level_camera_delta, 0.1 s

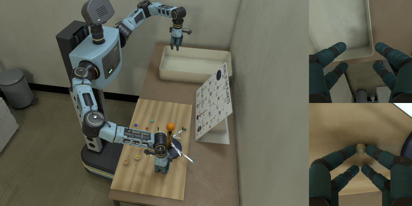R 42 1151 664, 9 100 -3, 35 0 94, 13, tips 19 -14 131, 19 15 131, -19 9 131, -19 -10 131. L 140 903 1416, 0 100 0, -34 0 -94, 43, tips 19 30 131, 19 -29 131, -19 -29 131, -19 29 131. Base. Camera 1175, 0 71 70, 100 0 0

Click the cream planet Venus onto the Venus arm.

R500499500500500500487t500504499i500493498m500495498r500504498 L500500500500500500501t500500500i500500501m500500501r500500501 B500500500
